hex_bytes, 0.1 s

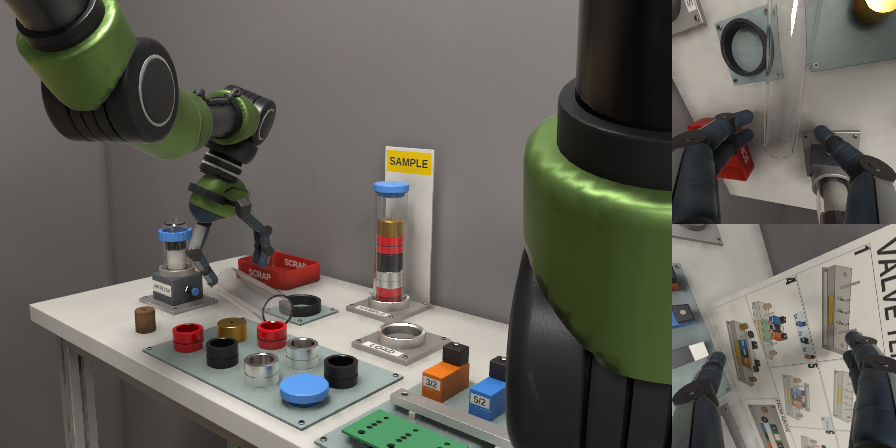R 282 162 647, 34 69 64, 63 -67 40, 126, tips 0 -75 146, 12 74 147, -12 74 147. L -156 272 994, 17 97 17, -82 24 -51, 66, tips 0 42 145, 12 -41 146, -12 -41 147. Camera 335, 0 20 98, 100 0 0

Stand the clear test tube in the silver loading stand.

8008008008008008000008008008008008008008008008008047FF852800800800795800800800800800800800800800
